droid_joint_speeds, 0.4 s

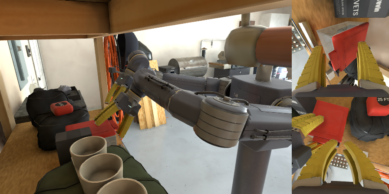R joints 96 24 -67 92 -143 102 9, 726 -44 164, 59 28 -76, 42 -91 0, 18. L joints 104 20 -90 93 -152 107 143, 739 66 106, 66 10 -74, 71 22 67, 92. Camera 681 708 436, -14 -94 -31, -99 16 -3

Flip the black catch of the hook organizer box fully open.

[0.04, -0.16, -0.06, -0.35, 0.10, 0.02, -0.18, 1.00, -0.07, -0.05, -0.04, -0.12, -0.01, -0.06, 0.01, 0.29]
